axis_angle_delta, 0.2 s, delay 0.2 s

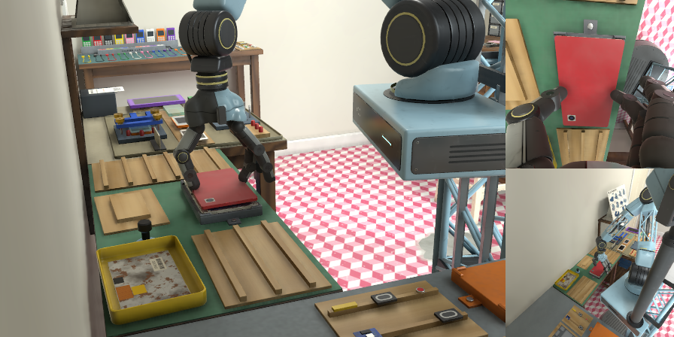R 454 -49 55, -2 0 -100, -97 -24 2, 79, tips 0 -53 176, 30 95 176, 0 49 178, -30 94 176. Base. Camera 428 1025 442, -4 -94 -33, -100 5 -4

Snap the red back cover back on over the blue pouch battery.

position: 0.0 -0.1 -0.5; gripper: 6.3; thumb: 0.0 1.2 -0.2; index: 0.0 0.0 0.0; middle: 0.0 -1.7 -0.2; ring: 0.0 0.0 0.0
base: 0.0 0.0 0.0
